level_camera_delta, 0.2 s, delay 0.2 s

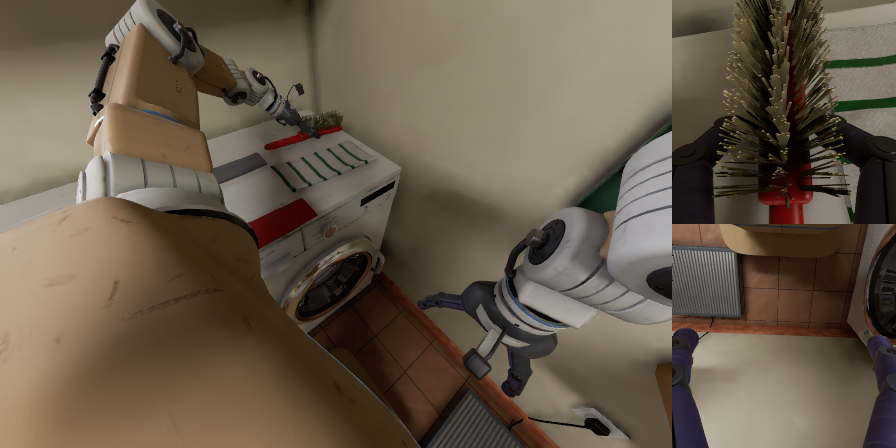R 195 381 85, 0 100 0, -61 0 79, 126, tips 0 -74 146, 0 74 147. L -77 381 732, 61 71 36, 50 1 -86, 29, tips 0 23 145, 0 -23 146. Camera 427, 0 76 65, 100 0 0

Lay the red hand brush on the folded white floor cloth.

R500500500 L500490499500500500485t500470486i500542477
